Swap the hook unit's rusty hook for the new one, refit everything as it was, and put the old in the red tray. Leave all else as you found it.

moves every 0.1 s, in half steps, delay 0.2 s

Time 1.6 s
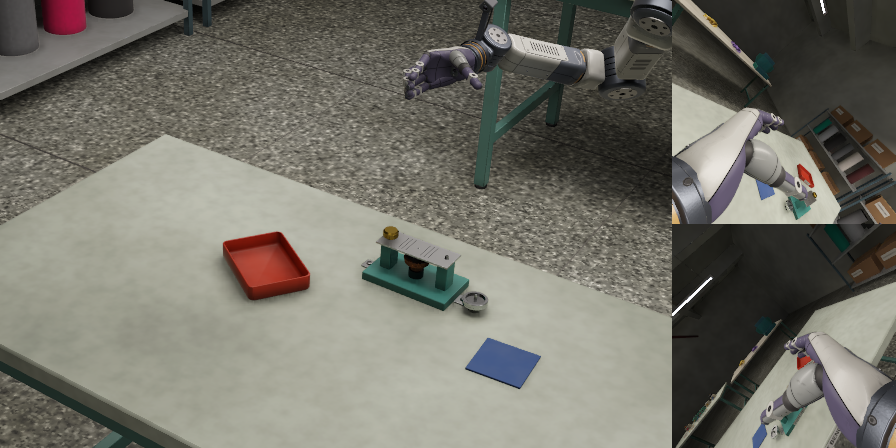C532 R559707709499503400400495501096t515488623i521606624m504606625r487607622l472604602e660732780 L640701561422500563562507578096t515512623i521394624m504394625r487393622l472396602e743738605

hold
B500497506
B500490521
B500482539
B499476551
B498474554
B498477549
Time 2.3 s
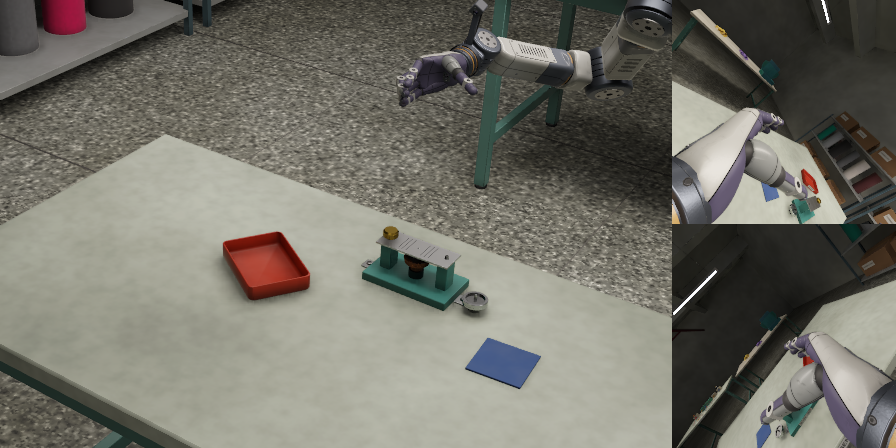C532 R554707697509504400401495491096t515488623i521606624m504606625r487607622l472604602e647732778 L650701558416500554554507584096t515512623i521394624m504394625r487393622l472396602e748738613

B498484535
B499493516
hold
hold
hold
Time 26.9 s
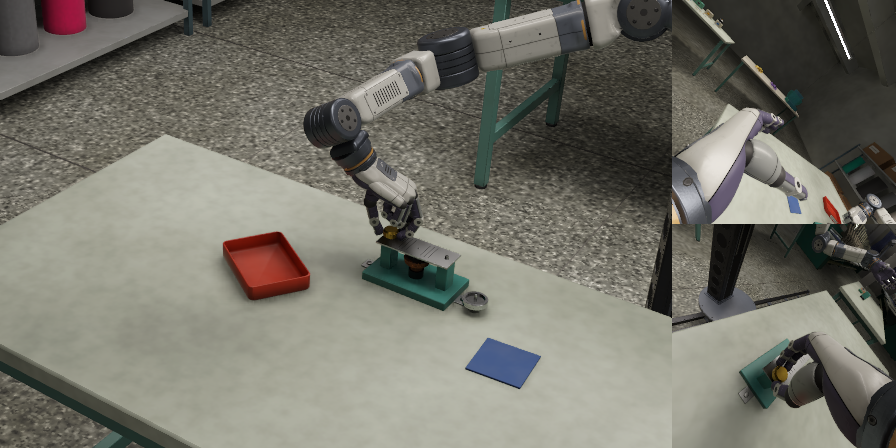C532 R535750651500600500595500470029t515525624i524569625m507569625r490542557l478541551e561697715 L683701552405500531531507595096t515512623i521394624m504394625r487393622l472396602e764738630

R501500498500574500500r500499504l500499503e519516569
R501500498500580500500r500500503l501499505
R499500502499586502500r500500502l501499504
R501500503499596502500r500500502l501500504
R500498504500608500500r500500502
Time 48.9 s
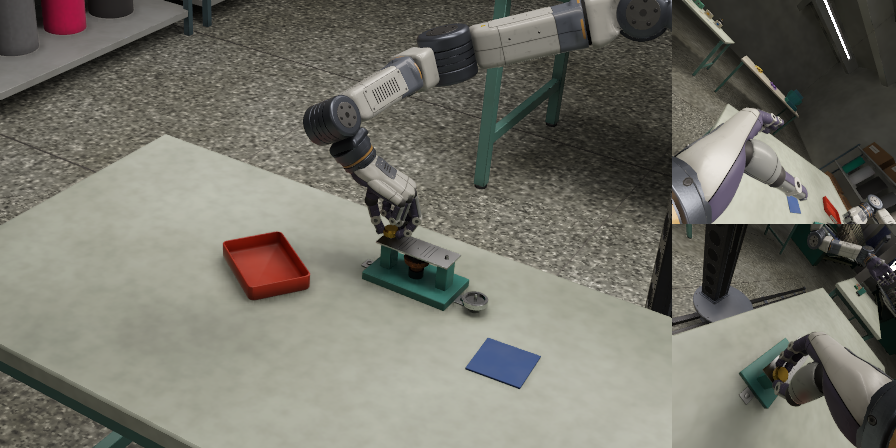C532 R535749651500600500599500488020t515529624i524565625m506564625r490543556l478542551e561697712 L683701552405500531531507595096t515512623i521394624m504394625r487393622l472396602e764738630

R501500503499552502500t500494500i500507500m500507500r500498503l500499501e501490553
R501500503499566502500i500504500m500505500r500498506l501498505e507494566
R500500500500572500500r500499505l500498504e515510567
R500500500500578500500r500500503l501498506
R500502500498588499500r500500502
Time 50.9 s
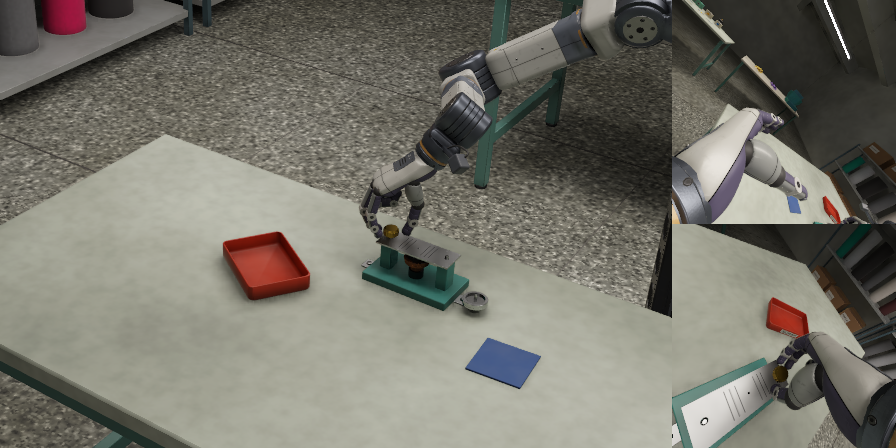C532 R535749651500600499402500519028t515525624i524569625m506568625r490540566l478539560e574720727 L683701552405500531531507595096t515512623i521394624m504394625r487393622l472396602e764738630

R502500501503518499500t500503500i500497500m500496500
Ri500497500
Rt500503500i500497500m501500500
R500502500501494498500t501505499i499499500m500497499r500500499l501500499
R499502502500458500500t501512497i499496499m500494498r500500497l501500497
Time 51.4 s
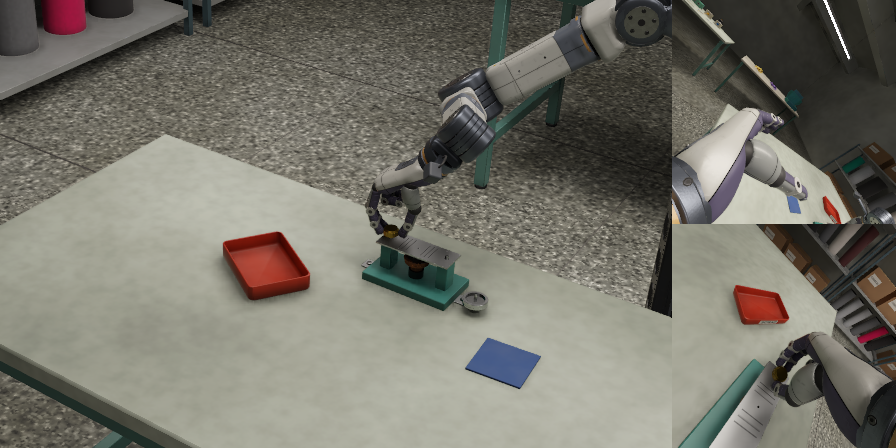C532 R535749651500600500409500541022t515529624i524565625m506565625r490540566l478539560e574722720 L683701552405500531531507595096t515512623i521394624m504394625r487393622l472396602e764738630

R499500502500416500500t501513496i499495498m499492497
R499500502500388500500t501514496i499494498r500500497
R499500502500382500500t501514495i499494498r500500497l501500497
R500498500500382500500t501515495i499493498m500493497
R500498500500384500500t500517494i499492498r500500497e514464569
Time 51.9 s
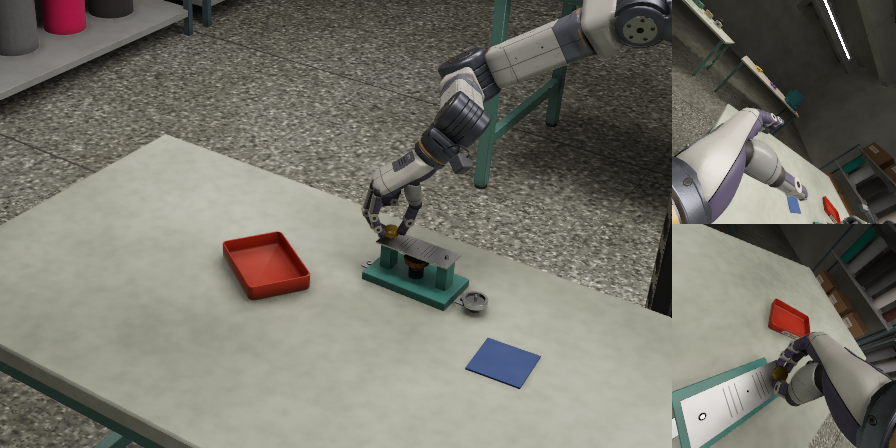C532 R535749651500600500404501472018t516531623i523565624m506563624r490540562l479539557e576715739 L683700553405500531531507595096t515512623i521394624m504394625r487393622l472396602e764738630

R499498502497390501500t500515495r500501497l500500498e500448552
R499498502497398501500l500500498
R498498499498402499500
R498498499498402499500t500514496r500501498l500501498
R498500499498400499500
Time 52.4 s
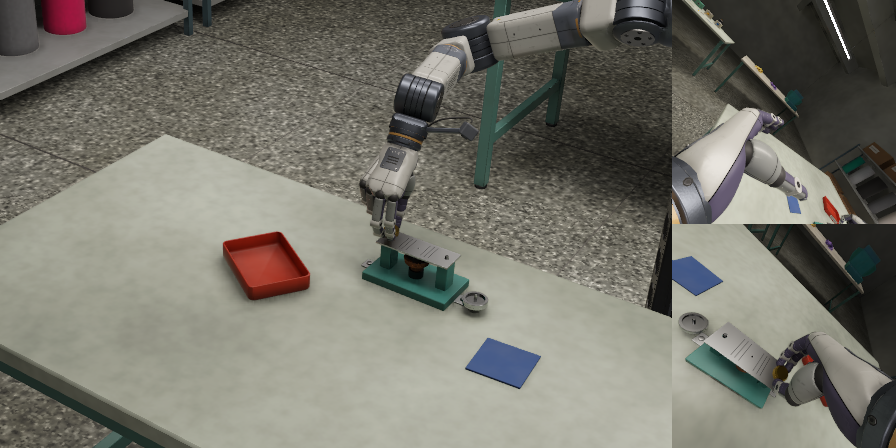C532 R535749652500600501475501403017t515532623i523565625m506563624r490540558l479539553e575704749 L683701552405500531531507595096t515512623i521394624m504394625r487393622l472396602e764738630

R501500498500396500500
R501500498500394500500i499493498r500501499l500501499
R501498498500406500500
R501498498498420499500
R503498499500430500500t501514495r499501499l500501500
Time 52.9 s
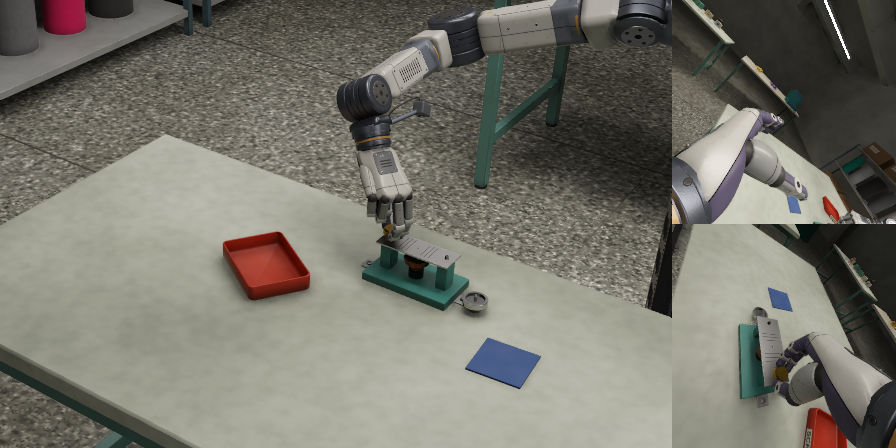C532 R535749651500600501551501414018t515531624i523564625m506563624r490542557l478541551e566697737 L683701552405500531531507595096t515512623i521394624m504394625r487393622l472396602e764738630

R500498500500436500500
R500498500500444500500
R500498500500452500500e487490453
R502500501500454500500t500509498i500497499m500496499r500501500
R500500500500454500500
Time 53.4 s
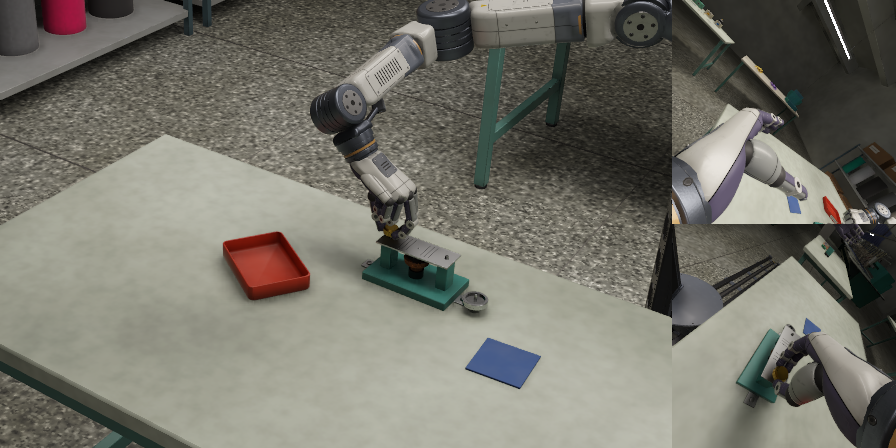C532 R535749651500600500590500456017t515531623i523564625m506563624r490543556l478542551e559689723 L683701552405500531531507595096t515512623i521394624m504394625r487393622l472396602e764738630

R501502498500454500500i500496499
R501500498502454501500t501511497i500494499m500494498
R503496499502462501500
R502492501502478501500
R502492501
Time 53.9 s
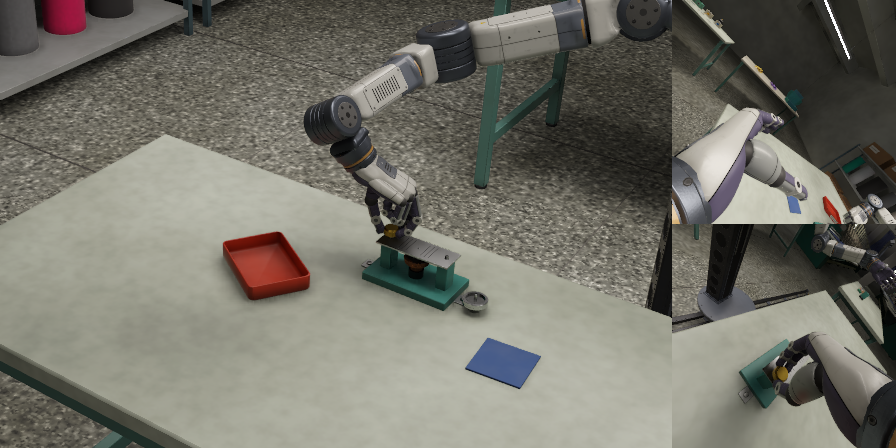C532 R535748651500600500599500490018t514531624i524564625m506563625r490543556l478542551e560695712 L683701552405500531531507595096t515512623i521394624m504394625r487393622l472396602e764738630

R499496502500500500500t501509498i499496499
Rm500495499
Rt501508498
Rm500496499
R500498500t501507498i499497499
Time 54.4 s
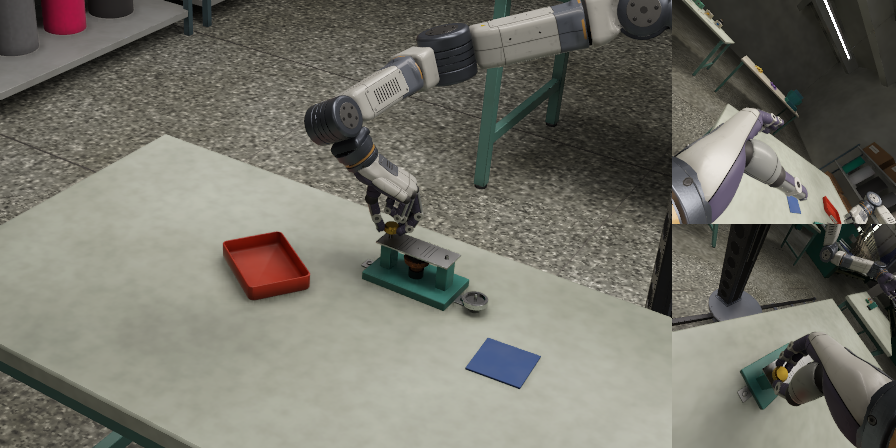C532 R535748651500600500600500493018t514531624i524564625m506563625r490543556l478542551e560695711 L683701552405500531531507595096t515512623i521394624m504394625r487393622l472396602e764738630

R500492500500506500500t500506498
R498484499500512500500t500505499m500497499
R494482504500522500500t500506499
R490486509500530500500t500508498m500496498
R481494514500536500500
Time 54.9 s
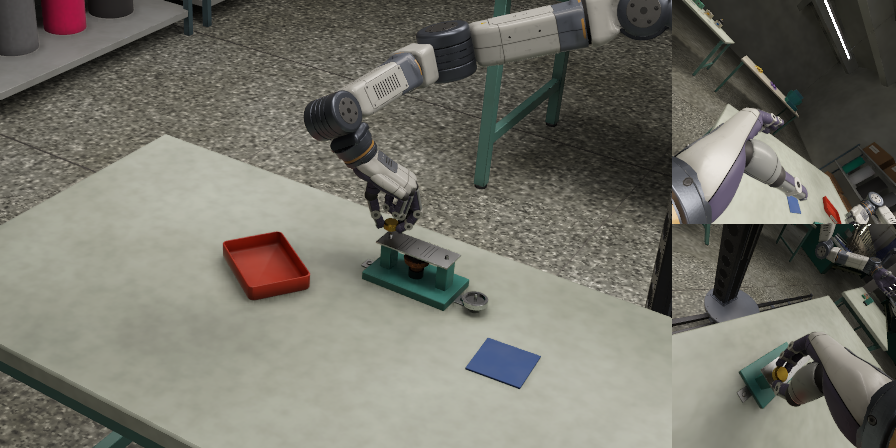C532 R534745651500600500599500485019t515530624i523564625m506563625r490543556l478542551e560694713 L683701552405500531531507595096t515512623i521394624m504394625r487393622l472396602e764738630

R474504519500538500500t501507498
R464518524500538500500e499474528
R458528528500538500500m500496499
R455534529498536499500t500508498i500496499
R457536530500536500500
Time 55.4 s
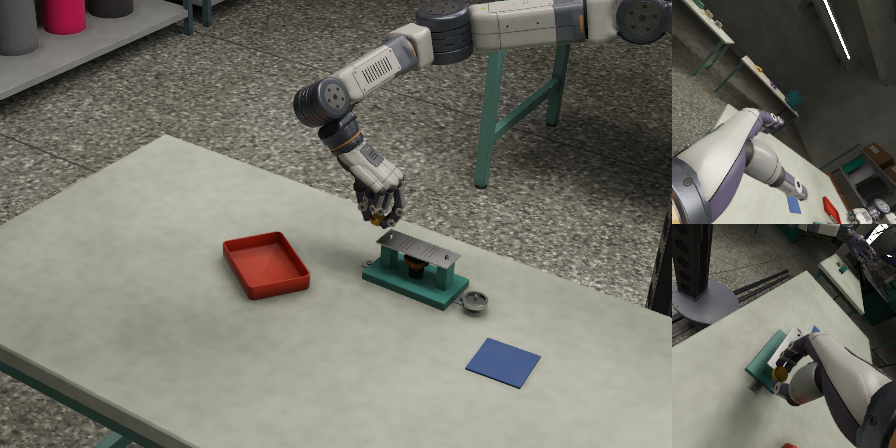C532 R526748657500600501587500451019t515530624i523564625m506563625r490543556l478542551e559688721 L683701552405500531531507595096t515512623i521394624m504394625r487393622l472396602e764738630

R456540531500536500500
R454542531499536502500
R454544531499536502500
R458542528500536500500
R466540525500536500500
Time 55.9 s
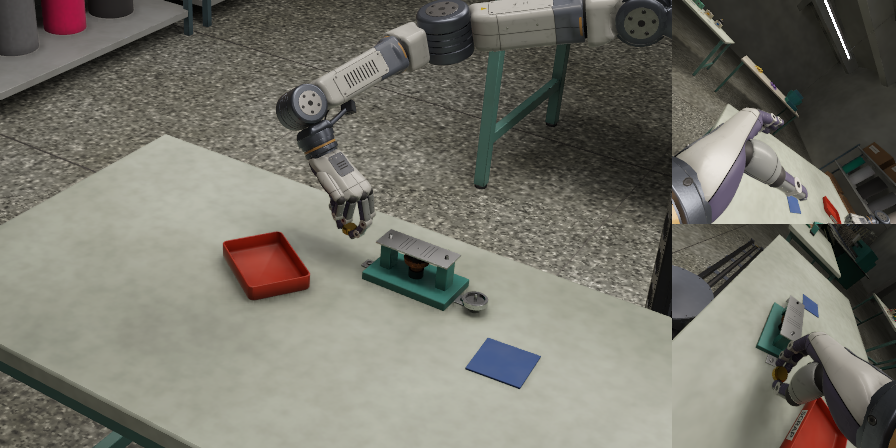C532 R515758664500600500569500428018t515530624i524564625m506563625r490543556l478542551e560691723 L683701552405500531531507595096t515512623i521394624m504394625r487393622l472396602e764738630

R473534517499536502500
R485530511501532503500e504498521
R494522504500524500500t501507498i499497499e502496516
R497516501500514500500
R500514500t500505499i499498500m500497499
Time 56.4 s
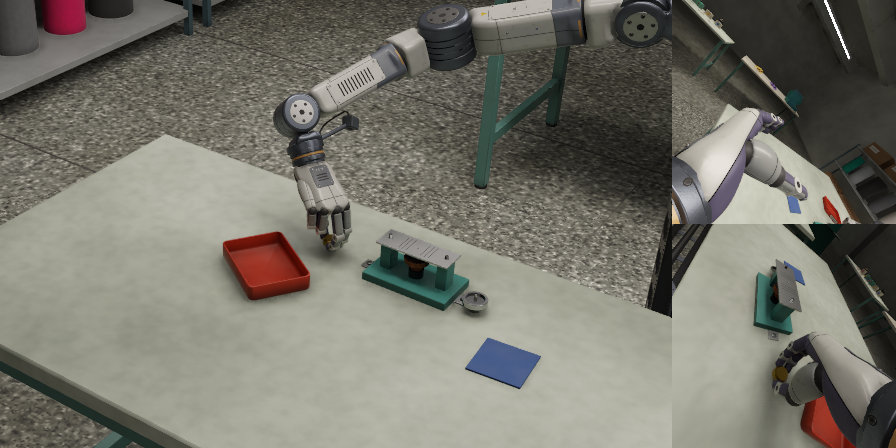C532 R510766668500600500545500411018t515530624i524564625m506563625r490543556l478542551e561693726 L683701552405500531531507595096t515512623i521394624m504394625r487393622l472396602e764738630

R500510500t500502500i500499500m500499500
Rt500499500i500501500m500501500
Rt500497500i501503500m500503500
Rt500495500i500505500m500505500
Rt500492500i500508500m500511500r500500503l500500502
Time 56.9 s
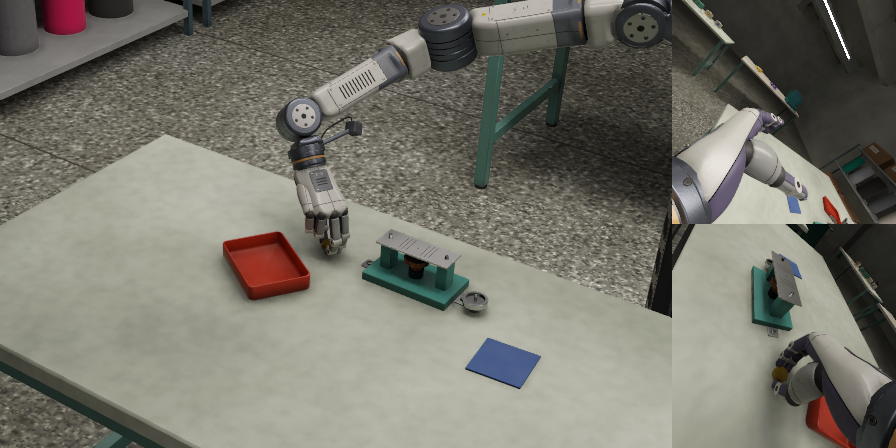C532 R510768668500600500543500410021t515528624i524566625m506564625r490543556l478542551e562694727 L683701552405500531531507595096t515512623i521394624m504394625r487393622l472396602e764738630

Rt500491500i500505500r500498506l501498505
Rt500491500m500509500r500499504l500499503
Ri500501500m501505500r500498506l501498505
Rl501499504
Rt500501500m501503500r500499505l501499504
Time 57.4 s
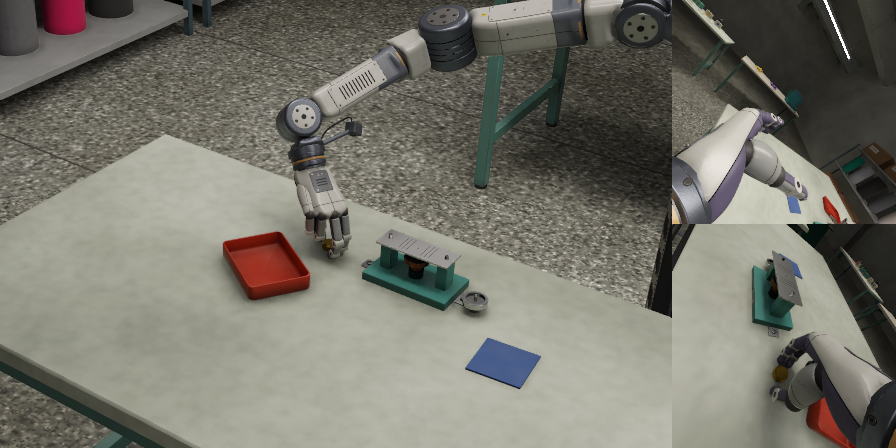C532 R510768668500600500543500410040t515519624i524572625m506575625r490542561l478540555e562694727 L683701552405500531531507595096t515512623i521394624m504394625r487393622l472396602e764738630

Rt501509500i499498500m500497500r500500502
Rt501516498i499494499m499493499r500500498l500500498
Rt502521496i499491499m499489498l501500497
R501496498t500496501i500502501m500499501r500499501l500500501
R501482498t499489502i501506501r500500502l500500502
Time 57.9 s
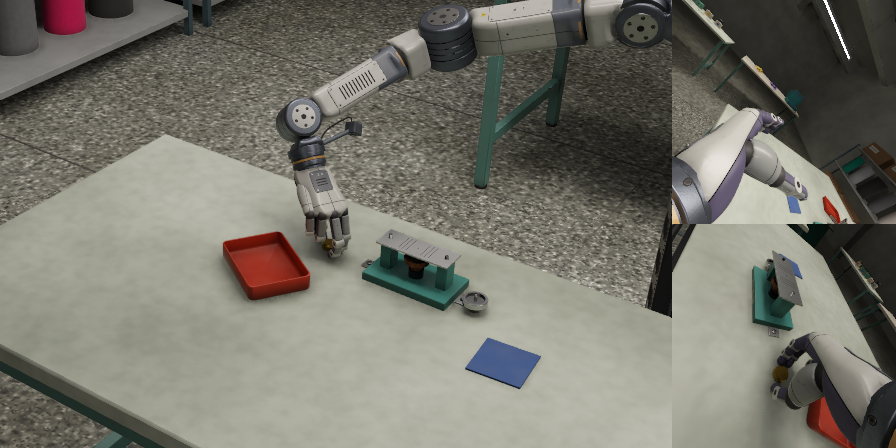C532 R510768668500600500543500410023t516531622i523568624m506570624r490541563l479539557e562694727 L683701552405500531531507595096t515512623i521394624m504394625r487393622l472396602e764738630

R500468500500504500500t499476502i501515501m500513502r500500502l500500502
R503462499500514500500i500514500m500513500r500500501e499470528
R506462496500520500500t500489500i500510500e509476541
R512462492500528500500e514490549
R521458487500534500500
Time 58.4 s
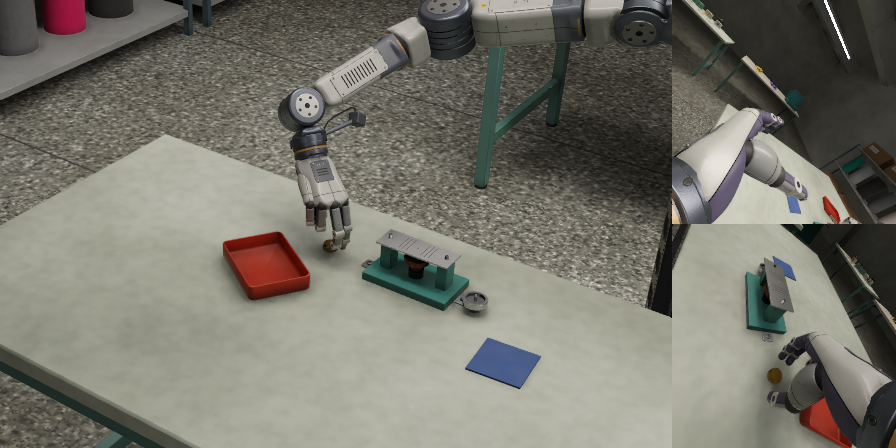C532 R510761668500600500536500407058t515510625i524583626m506583625r490540566l478539559e562688732 L683701552405500531531507595096t515512623i521394624m504394625r487393622l472396602e764738630

R530456480500536500500e529514560
R538456473500536500500e532528553
R547462466500538500500e531536544
R557466459500538500500e531540535
R564470456498536499500e528540525
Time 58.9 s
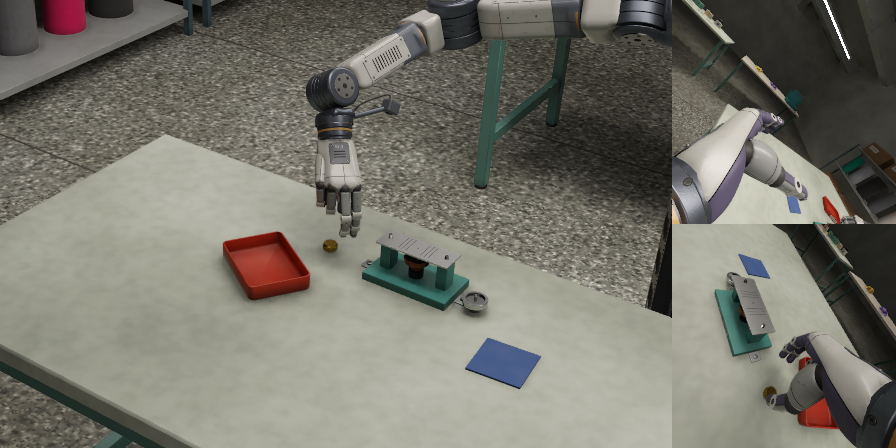C532 R519751662500600501506501400060t515509624i524584626m506584625r490540566l479539559e568693745 L683701552405500531531507595096t515512623i521394624m504394625r487393622l472396602e764738630

R565474454498534499500e522532516
R571478452500536500500
R574482449500536500500
R568488453500536500500
R558494460498536499500
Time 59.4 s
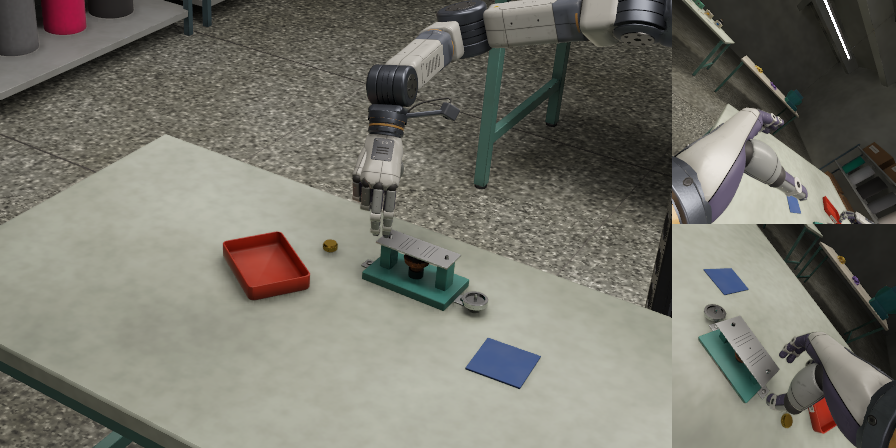C532 R538744649499600500472500404060t515509624i524584626m506584625r490540566l479539559e573698749 L683701552405500531531507595096t515512623i521394624m504394625r487393622l472396602e764738630

R543502470499538497500
R528510479501538498500
R514518488500528500500
R506524496500516500500
R502530501500508500500
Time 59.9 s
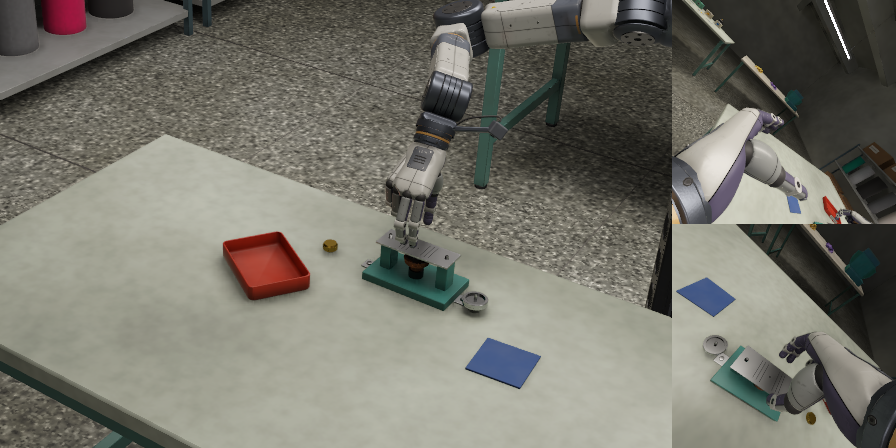C532 R546745644500600500447500415060t515509624i524584626m506584625r490540566l479539559e571698746 L683701552405500531531507595096t515512623i521394624m504394625r487393622l472396602e764738630

R500530500e498498499
R500528500
R500526500
R500518500
R500508500
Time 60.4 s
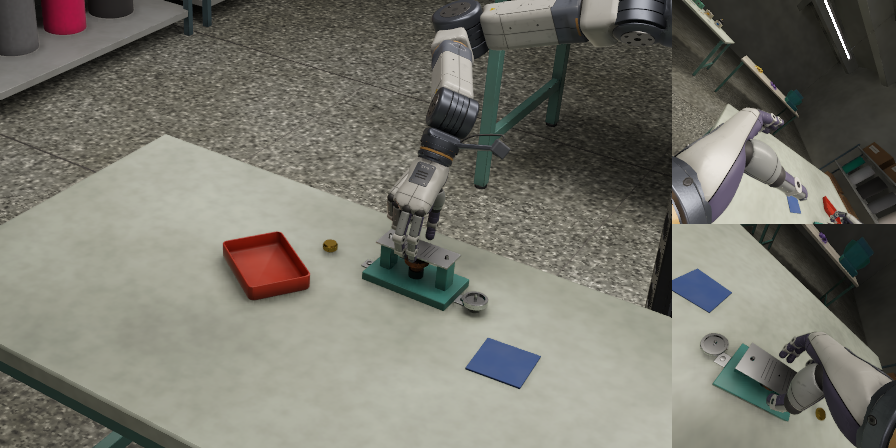C532 R546753643500600501444500417060t515509624i524584626m506584625r490540566l479539559e571698746 L683701552405500531531507595096t515512623i521394624m504394625r487393622l472396602e764738630

hold
Rt500505500i500497500m500496500
Rt500506500i500490500m500490500
Rm500495500
Rt500504500i500495500m500495500
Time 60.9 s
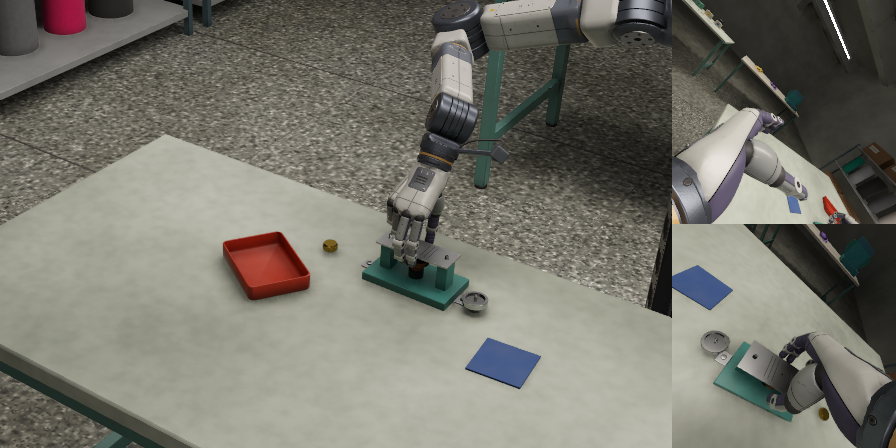C532 R546754643500600500444500417050t515513625i524578626m506578625r490540566l479539559e571699746 L683701552405500531531507595096t515512623i521394624m504394625r487393622l472396602e764738630

Rt500504500m500501500
hold
Ri500496499m500498499
Rt500506499i499494499m500495499r500500497l500500498
Rt501507499i499493499l501500497
Rt501508499i499493499m500495499r500500497
Rr500500497l501501497
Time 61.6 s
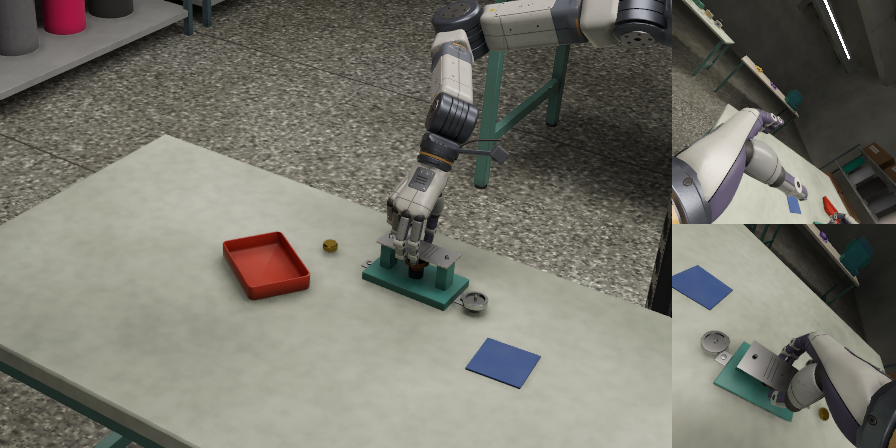C532 R546754643500600500444500417045t515516624i524576625m506577625r490540565l478539558e571699746 L683701552405500531531507595096t515512623i521394624m504394625r487393622l472396602e764738630

Rt500508499r500500497
Rl500500498
Rr500500497l500500498
R500496500
R500490500r500501497l500501498
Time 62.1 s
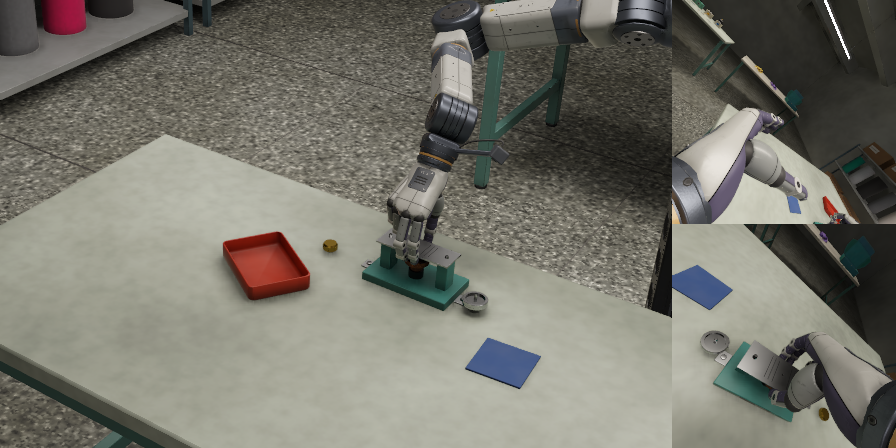C532 R546754643500600500444500417044t515517624i523575625m506576625r490540560l479540554e571699746 L683701552405500531531507595096t515512623i521394624m504394625r487393622l472396602e764738630

R500486500
R502482501
R496480505m500497500r500501499l500501499
R479480515
R462484527
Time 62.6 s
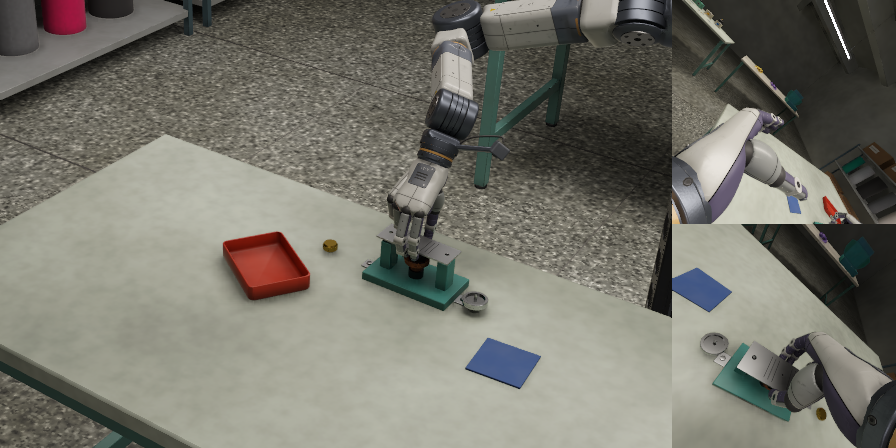C532 R546751643500600500444500417044t515516624i523575625m506575625r490541557l478541552e571698746 L683701552405500531531507595096t515512623i521394624m504394625r487393622l472396602e764738630

R448490536r499501499
R438494543e513500521
R436498544e515512515
R435500546e518526510
R436500544
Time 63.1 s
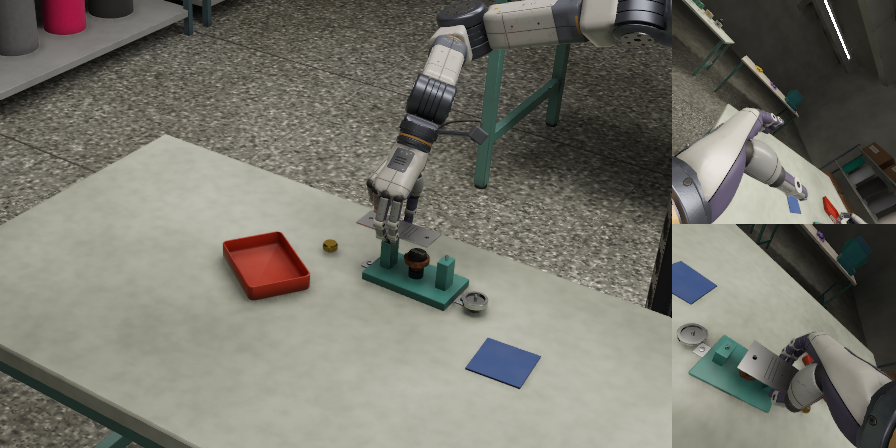C532 R535748652500600500444500417044t515516624i523575625m506575625r490542556l478542551e574700751 L683701552405500531531507595096t515512623i521394624m504394625r487393622l472396602e764738630

R436502544
R439512541
R451526533
R472546519
R491554505
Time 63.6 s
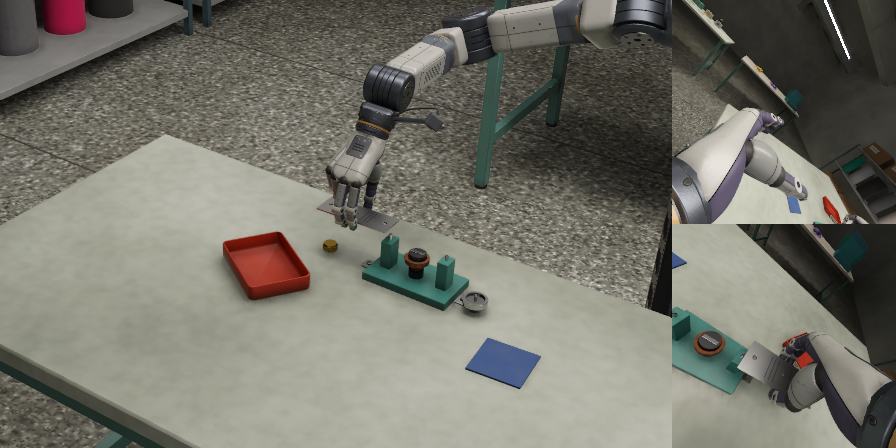C532 R518750663500600500444500417044t515516624i523575625m506575625r490542556l478542551e576703752 L683701552405500531531507595096t515512623i521394624m504394625r487393622l472396602e764738630

R502546501
R503528497
hold
hold
hold
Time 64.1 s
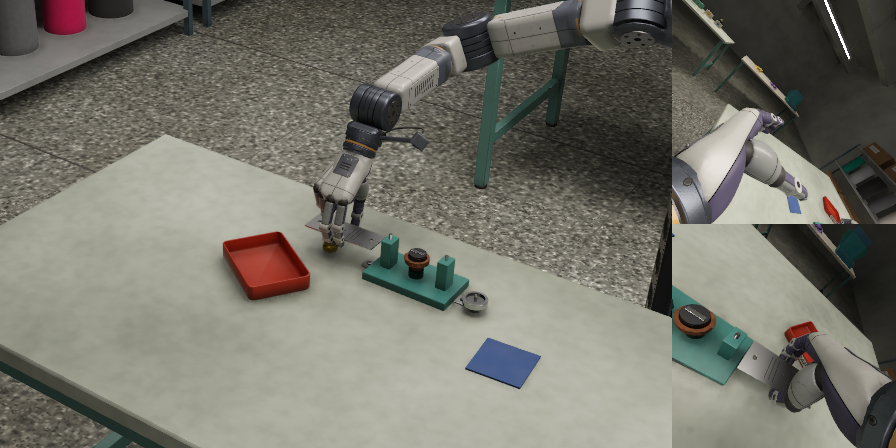C532 R517760664500600500444500417044t515516624i523575625m506575625r490542556l478542551e577706751 L683701552405500531531507595096t515512623i521394624m504394625r487393622l472396602e764738630

hold
R504512495503500499500
R508522492504500500500
R506526492504500500500
R504522495
R503518497502500501500e495496496
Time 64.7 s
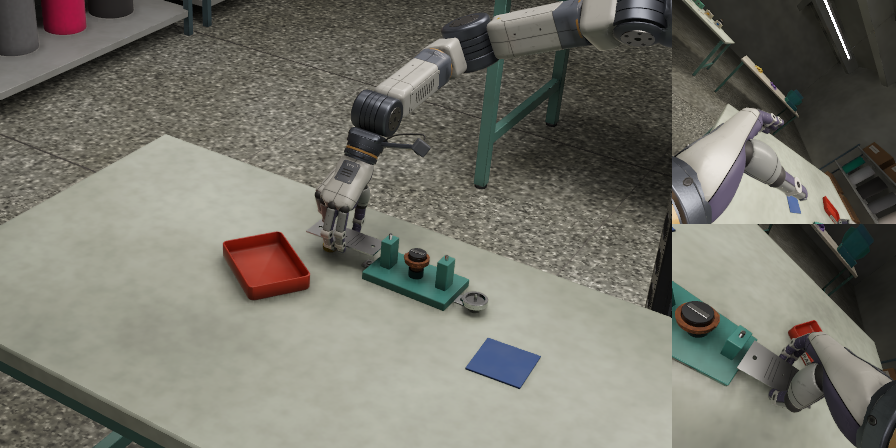C532 R518764662500600503444502417044t515516624i523575625m506575625r490542556l478542551e576706749 L683701552405500531531507595096t515512623i521394624m504394625r487393622l472396602e764738630

R502516501t501506500i500496500r500501499
R500510500t500502500i500499500m500499500r500501500
Rt500499500i500501500m500501500r500499500
Rt500497500i500504500m500504500r500499500
Rt500495500i500505500m500506500
